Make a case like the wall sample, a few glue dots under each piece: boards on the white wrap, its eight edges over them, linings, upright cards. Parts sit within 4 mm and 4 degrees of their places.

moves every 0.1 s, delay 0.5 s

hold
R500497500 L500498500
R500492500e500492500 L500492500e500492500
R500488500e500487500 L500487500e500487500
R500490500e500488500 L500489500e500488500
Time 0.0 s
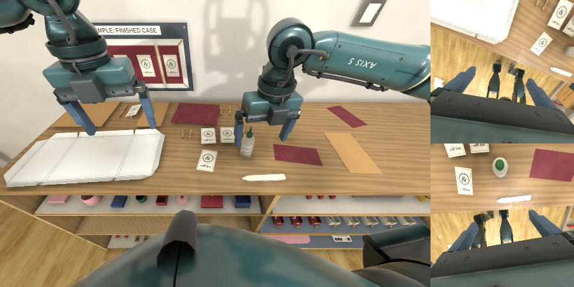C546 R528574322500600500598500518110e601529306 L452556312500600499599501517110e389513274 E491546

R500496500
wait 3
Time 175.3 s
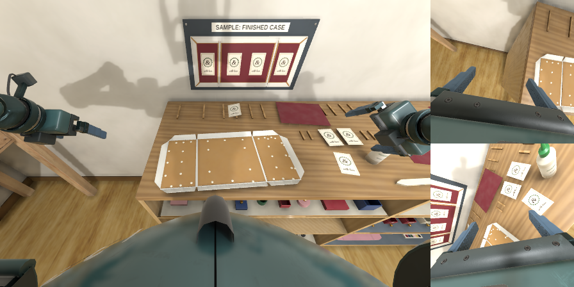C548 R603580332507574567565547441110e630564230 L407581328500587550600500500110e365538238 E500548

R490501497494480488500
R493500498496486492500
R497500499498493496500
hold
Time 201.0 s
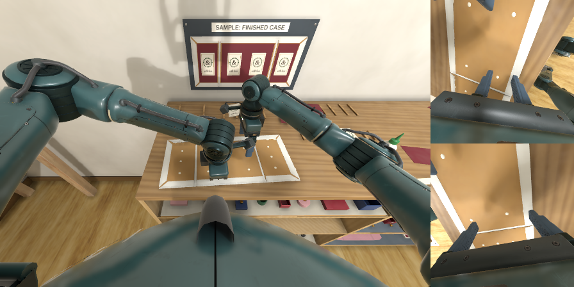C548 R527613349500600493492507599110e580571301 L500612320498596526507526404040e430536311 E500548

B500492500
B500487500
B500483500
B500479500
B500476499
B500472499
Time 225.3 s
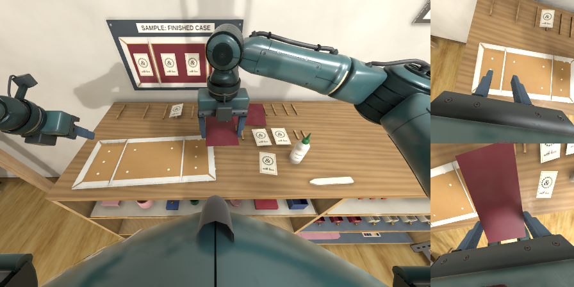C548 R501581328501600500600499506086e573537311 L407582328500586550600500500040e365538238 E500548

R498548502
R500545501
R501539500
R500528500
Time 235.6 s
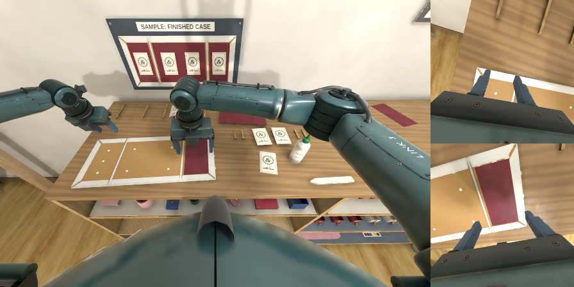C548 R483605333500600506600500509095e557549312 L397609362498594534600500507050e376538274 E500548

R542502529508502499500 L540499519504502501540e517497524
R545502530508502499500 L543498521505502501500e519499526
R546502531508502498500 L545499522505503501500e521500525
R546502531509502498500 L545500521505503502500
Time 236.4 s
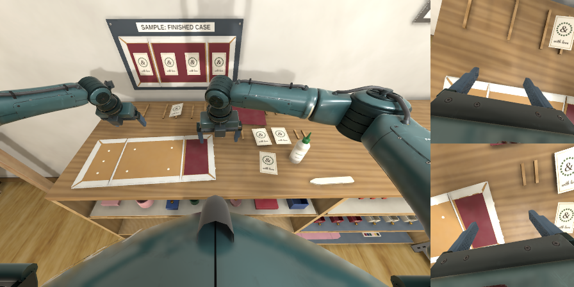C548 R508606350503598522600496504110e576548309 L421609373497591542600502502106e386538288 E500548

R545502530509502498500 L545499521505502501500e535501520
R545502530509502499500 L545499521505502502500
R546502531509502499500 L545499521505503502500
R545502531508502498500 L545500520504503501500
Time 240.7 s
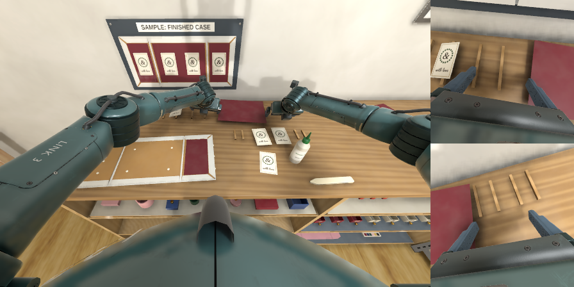C548 R574614397514578560599489491109e599552298 L489612404496578562599512492109e447549311 E500548

R471501463500497501500 L480500456499498499500
R471501463499496501500 L480500456500498499500
R471501463499496501500e504499496 L480500455500498499500
R470500463500496501500e502498498 L479500456
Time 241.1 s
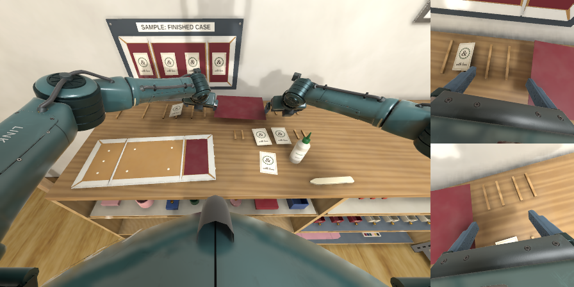C548 R568607389513578561599489493108e604548296 L483605394494578563599512494108e433541311 E500548

R470500462 L479500455499498498500
R471501463499496501500 L480501456499498498500
R471501463499496502500 L480500456500498499500e471496482
R471501463500496502500 L480500455500498499500
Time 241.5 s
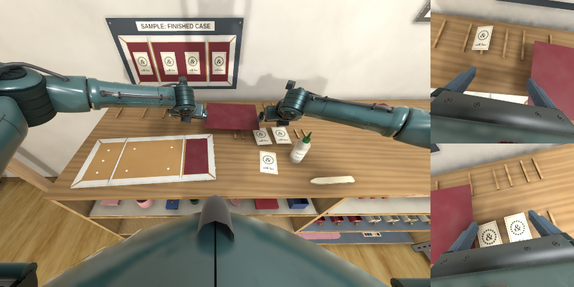C548 R558606373511578561599488496108e609548292 L473605375492578562599512498108e415536307 E500548

R471501463500496501500 L480500456500498499500
R472501465 L481500460
R475501470499497501500 L484500465500499498500
R481500477499497502500e492502506 L490500473e486500486
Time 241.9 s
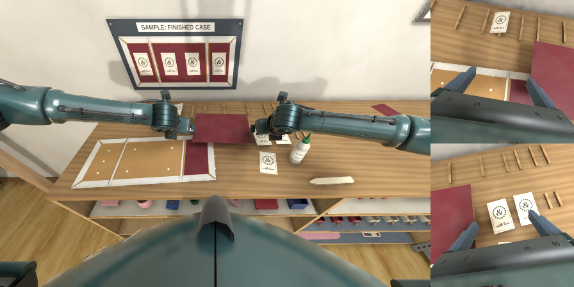C548 R546607356509578562599488500108e609550292 L461605354490578562599511502108e398535298 E500548

R487500485 L495500482499499499500
R491500492 L499500491
hold
L503499499500501498500
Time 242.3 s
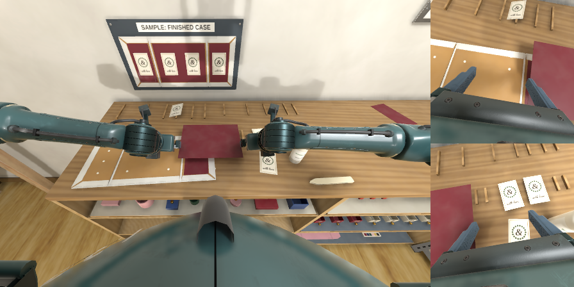C548 R537607343507578562599488503108e606552293 L452605339488578562599512505108e390536291 E500548

L504499499
hold
hold
B500504500
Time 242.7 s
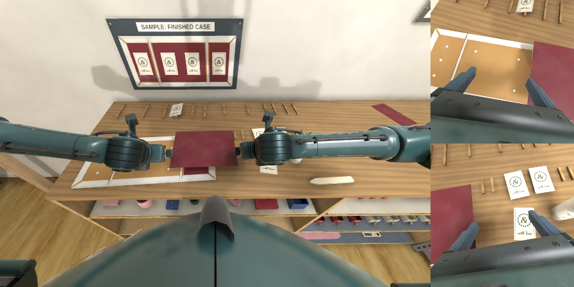C548 R533607336506578562599489505108e604553295 L448605330486578561599512507108e386535287 E500548

B500511500
B500519501
B500525501
B500529501
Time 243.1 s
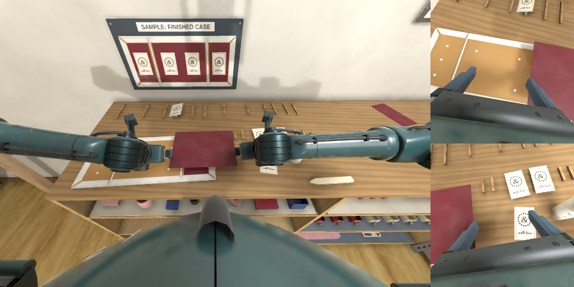C548 R533607336506578562599489505108e604553295 L448605330486578561599512507108e385535287 E500548

B501530500
B501527500
B500521501
B500514501
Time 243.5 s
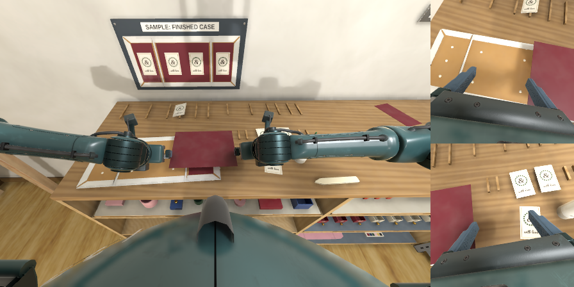C548 R533607336506578562599489505108e604553295 L448605330486578561599512507108e385535287 E500548

hold
B500501500
hold
B500502500
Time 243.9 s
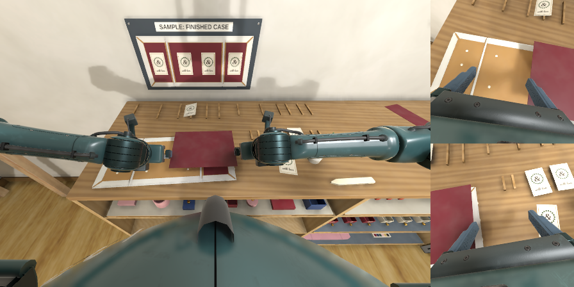C548 R533607336506578562599488505108e606553295 L448605330486578561599512507108e387535286 E500548

B500503500
B500504500
B500505500
B500506500
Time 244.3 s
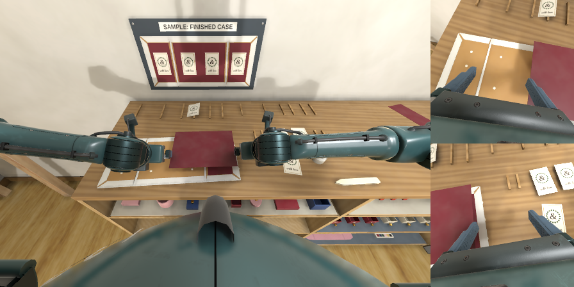C548 R533607336506578562599489505108e604553295 L447605330486578561599512507108e385535286 E500548

B500506500
B500507500
B500508500
B500508500
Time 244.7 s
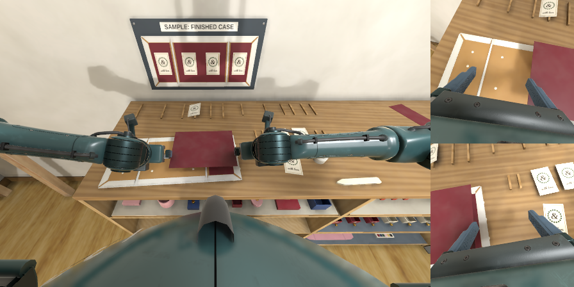C548 R533607336506578562599489505108e604553295 L448605330486578561599512507108e386535287 E500548

B500508500
B500509500
B500510501
B500510501
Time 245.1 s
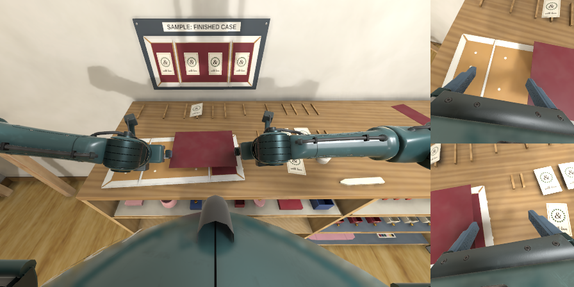C548 R533607336506578562599489505108e604553295 L447605330486578561599512507108e386535287 E500548

B500510500
B500510500
B501511500
B501511500
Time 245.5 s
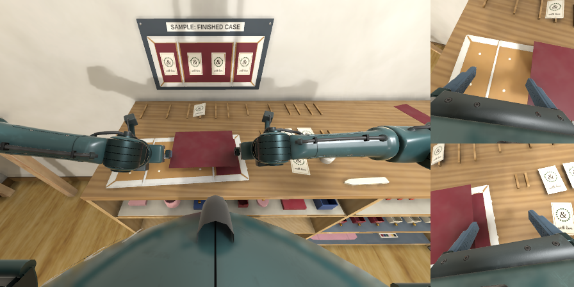C548 R533607336506578562599489505108e604553295 L448605330486578561599512507108e385535287 E500548

B500511500
B500511501
B500511501
B500510500
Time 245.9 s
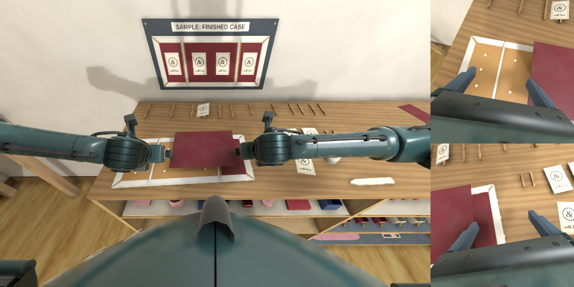C548 R533607336506578562599489505108e604553295 L448605330486578561599512507108e386535287 E500548

B500510500
B500510500
B500510500
B500509500
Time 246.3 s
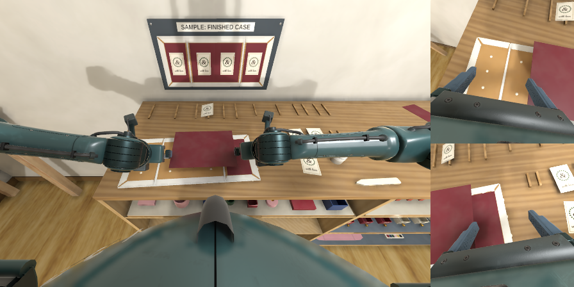C548 R533607336506578562599489505108e604553295 L448605330486578561599512507108e386535287 E500548

B500509500
B500508500
B500508501
B500507501
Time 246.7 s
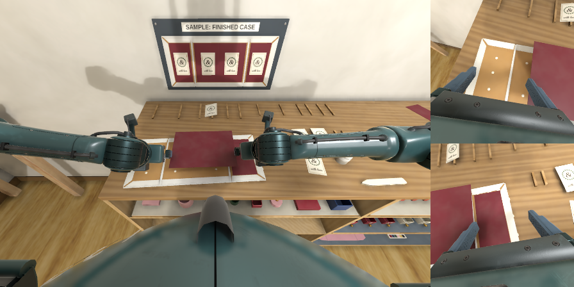C548 R533607336506578562599489505108e604553295 L448605330486578561599512507108e386535287 E500548

B500506500
B500506500
B500505500
B500504500
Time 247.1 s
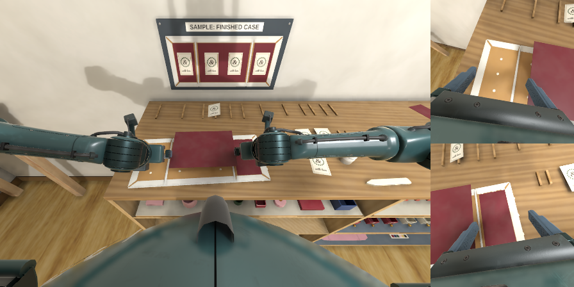C548 R533607336506578562599489505108e604553295 L448605330486578561599512507108e386535287 E500548

B500503500
B500502500
B500502500
hold
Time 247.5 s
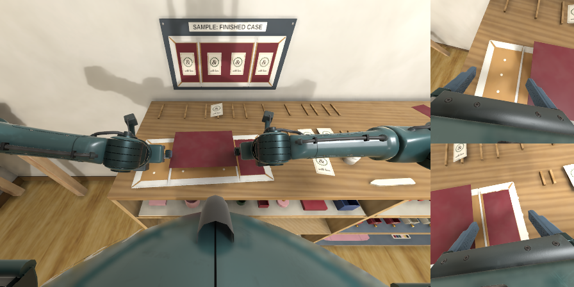C548 R533607336506578562599489505108e604553295 L448605330486578561599512507108e386535287 E500548

hold
hold
R496503499501498501500 L505502499501501499500
R496507499 L505507499
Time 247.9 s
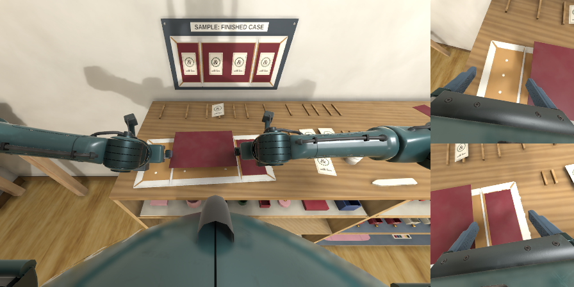C548 R533607336506578562599489505108e604553295 L448605330486578561599512507108e386535287 E500548

R497513499502498502500 L506513498502501498500
R498516500502498502500 L506516498503500498500
R498514500502498501500 L506514498
R497510499 L505510499502500499500
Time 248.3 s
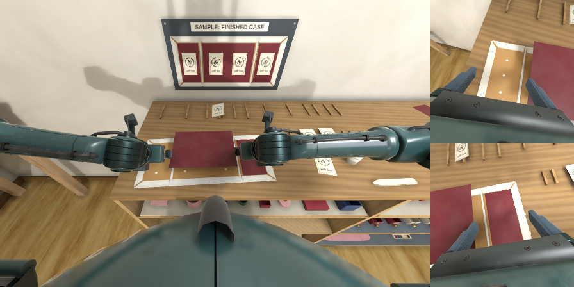C548 R533607336506578562599489505108e604553295 L448605330486578561599512507108e385535287 E500548

R496505499 L504505499
hold
R496500499500499502500
hold
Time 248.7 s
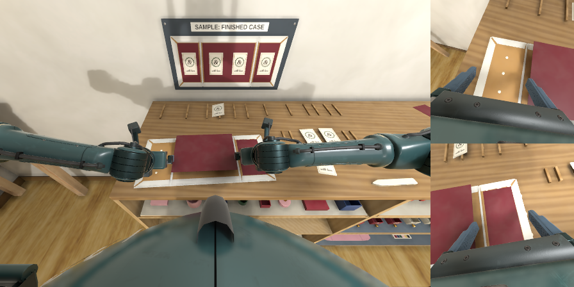C548 R533613337505576564599488506108e604556294 L448611330486576563599512508108e387539288 E500548

hold
hold
R493502498 L502503498
R491504498500498501500 L500507497
R492507498 L501509498
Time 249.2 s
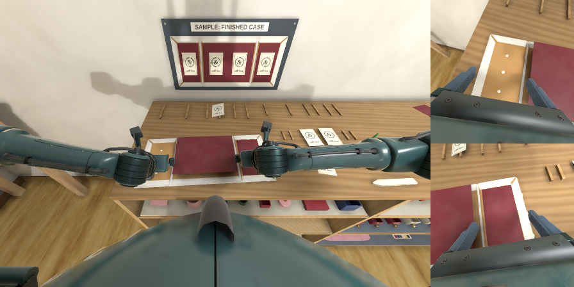C548 R533615337505576565599488506108e604557293 L449613329485576564599512509108e388541289 E500548

R494508498 L503510499
R496508498500499502500 L504509499
R496507499 L504508499e504502503
R496505499 L504504500
hold
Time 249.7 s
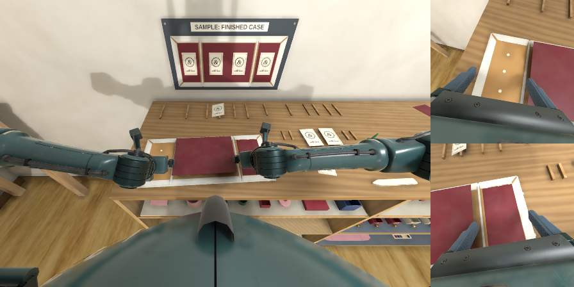C548 R532616336505576565599488507108e603558294 L447615329485576564599512509108e387543288 E500548

hold
R498501500 L501502499
L500501499
R499500500 L499500499
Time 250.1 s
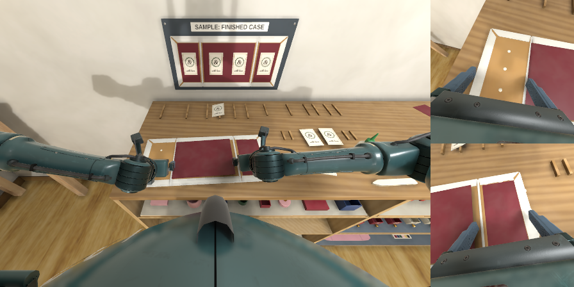C548 R532619336503576565599489507109e603560294 L448618329486575564599511509109e388544289 E500548

R501500500 L498501499
R503500500 L496500500
R506498500e505494498 L494498500
R505492500e504492499 L495492500
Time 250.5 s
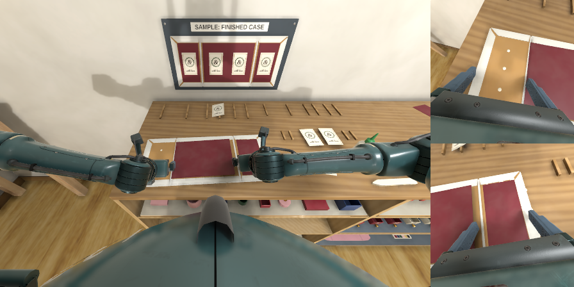C548 R532619336503576565599489507109e603560294 L448618329486575564599510509109e388544289 E500548

R502484500e505490500 L497484499
R501473500e504486501 L498473500
R502466499e504483501 L498466500
R502470499 L499470500
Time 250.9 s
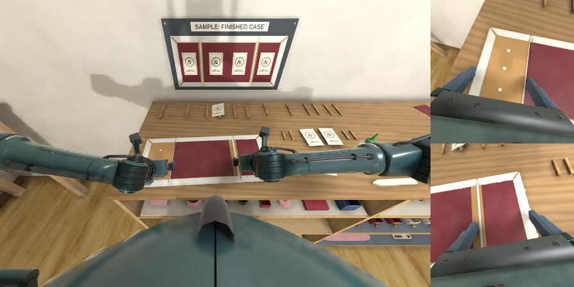C548 R532619336503576565599490508110e604560293 L447618328487576564599510508110e387543288 E500548

R501479500 L499479499
R501490501 L499489500
hold
R500500500
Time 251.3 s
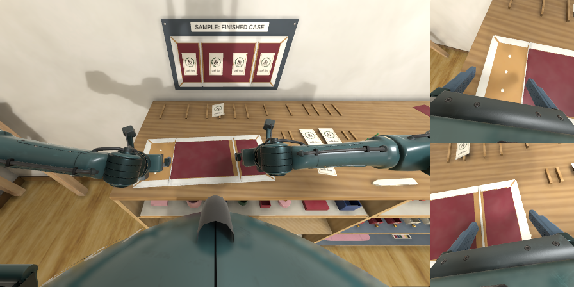C548 R534610336503576565599490508110e606555293 L446609328487576564599510508110e384540285 E500548

hold
R500500500 L501501501500500500460
R503501501 L504503502497500499460
R508503503 L508505503494500498460
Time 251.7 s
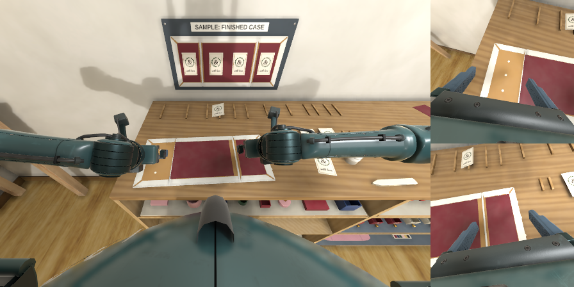C548 R534602336503576565599490508110e607551293 L445601328487576564599511508110e382535283 E500548

R516506505 L515508505490500498460
R523508507 L521512506485499497461
R529511509 L525514507483500496500e522496521
R533512511 L527514508482500496500
R535512511e520496476 L527513508481500496500
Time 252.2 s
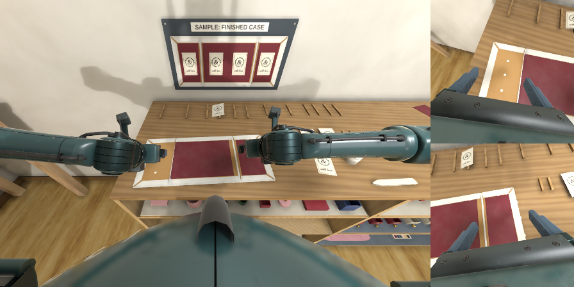C548 R535602336503576565599490508110e608551293 L446602329487578562599510508093e383535284 E500548

R535512511e518494477 L527514507481500496500
R534512511e515495479 L526514507482500495500
R532512510 L525513507483500495500
R524513508 L522511506484500496500
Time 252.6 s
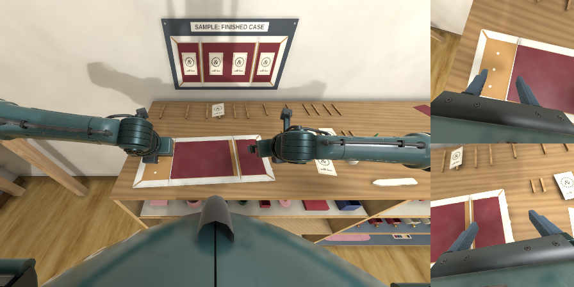C548 R546606340503576565599489508110e614550286 L455607331491590543600507506057e390534291 E500548

R516515505 L519510504487500497500
R507515502 L511513503492500498500
R500513501 L505516502
R496509500 L501515500
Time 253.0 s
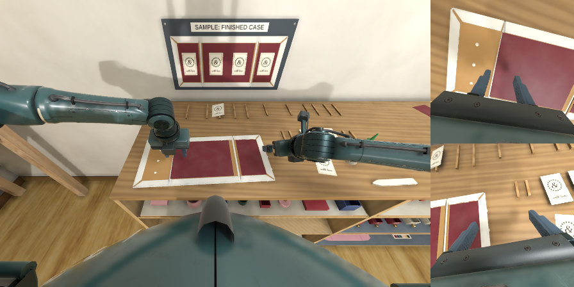C548 R562613345503576565599489508110e623548274 L468614335497599513600502505050e403537301 E500548

R494504500 L500514500
L501508500
L502508500
L504508500
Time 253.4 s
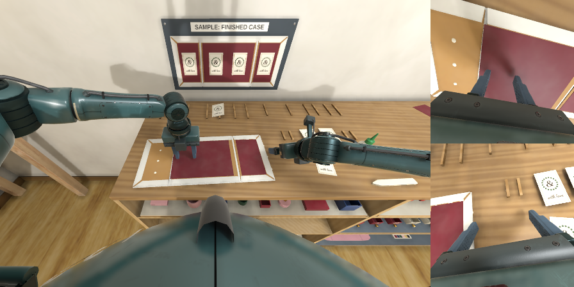C548 R566619347503576565599489508110e624550273 L474620337500600500600500505050e410541304 E500548

L506508500
L507508500
L507508500
L506508499
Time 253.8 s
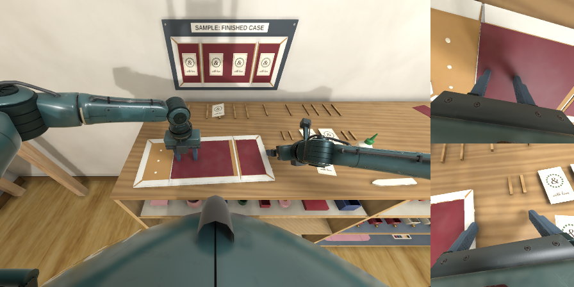C548 R565620347503576565599489508110e623551274 L474622337500600500600500505050e411543305 E500548

L505508499
hold
hold
hold
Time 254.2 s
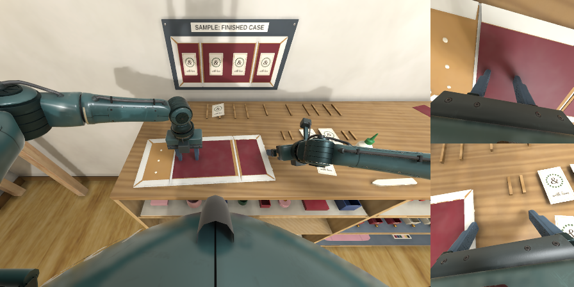C548 R565620347503576565599489508110e623551274 L476621337500600500600500505050e412543306 E500548

hold
L503508499
L504508499
hold
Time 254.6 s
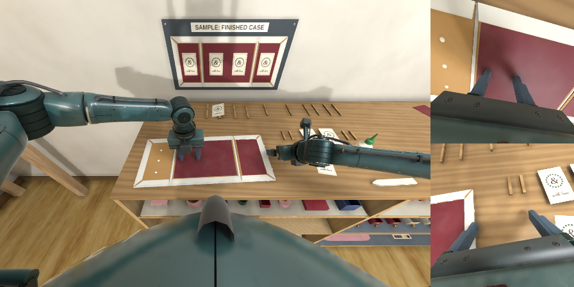C548 R565620347503576565599489508109e623551274 L477621337500600501600500505049e413543306 E500548

L503508499
hold
L502506499
L502504499
R501499500 L502502500
R503497500 L502499500
R503491500 L501493500
R503485500 L500485500e498488500
R503475500e505487495 L500474500
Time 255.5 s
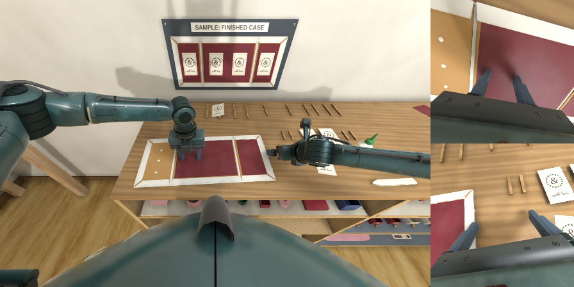C548 R565620347503576565599489508109e623551274 L477621337500600500600500505049e413543306 E500548

R503468500 L500468500
R502472500 L500472499
R501482499 L499482499
R501491500 L500491500
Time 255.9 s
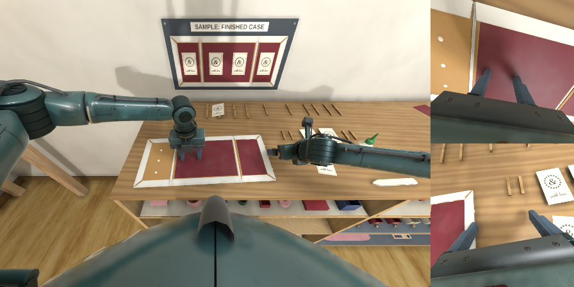C548 R566618346503576565599489508110e624550273 L478620337500600500600500505050e413542306 E500548

L500497501
hold
hold
hold
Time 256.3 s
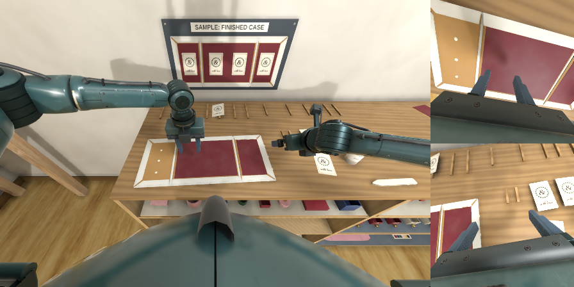C548 R567606346503576565599489508110e626545271 L478609337500600501600500505050e412535305 E500548

R494505500 L500508499
R487510500 L500516499
R478518499 L499524500
R472523499 L499528500
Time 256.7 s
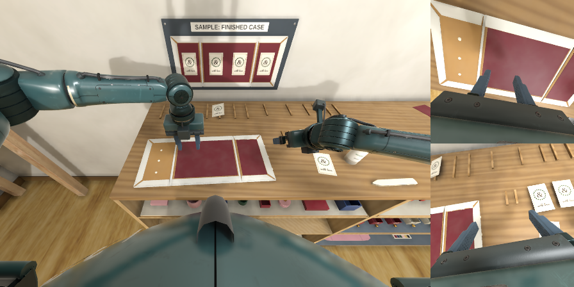C548 R567604346503576565599489508110e626544270 L478606337500600501600500505050e411534305 E500548

R477524499 L500525500
R486522499e489510513 L500518500
R495519500 L500512500
R498515501 L500510500
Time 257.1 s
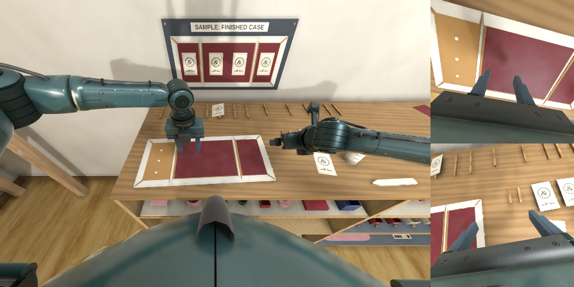C548 R562608346503576565599489508110e623547274 L478612337500600500600500505050e412538306 E500548

R499509500 L500506500
hold
R500504499
L499504499
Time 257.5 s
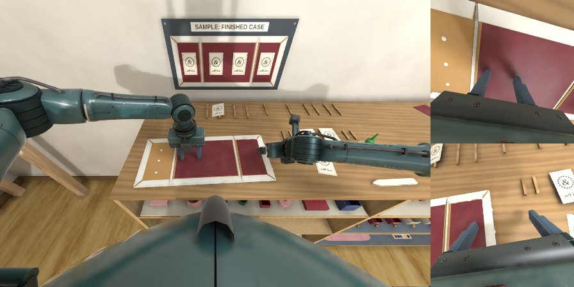C548 R555617346503576565599489508110e619551280 L477620337500600500600500505050e413541306 E500548

L498504498
hold
L498504497
L498503498
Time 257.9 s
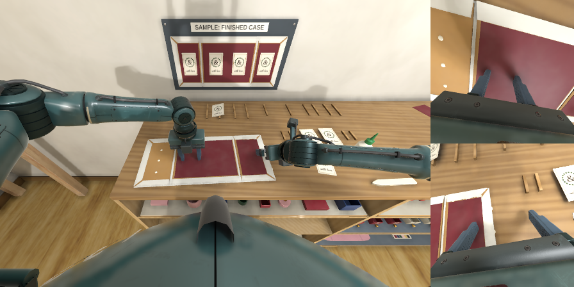C548 R555619346502575566599490508109e618553281 L478621337500600501600500505050e413543306 E500548

L498501498
R500502500 L498498499
R500497500 L498492499
R500489499 L500485501
R500475500 L500475500e498484500
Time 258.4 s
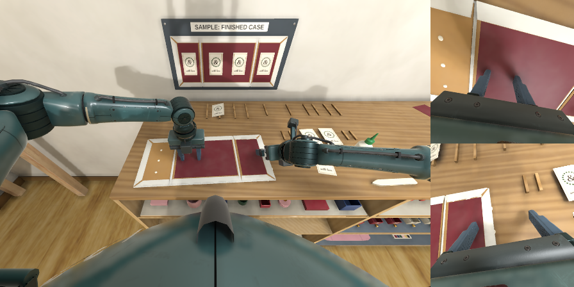C548 R554619346502575566599491508109e618553281 L477621337500600501600500505049e412543306 E500548

R501467500 L501467499
R501472500 L501471500
R500482499500500500500 L500481500
R500491500 L499491500499500500500
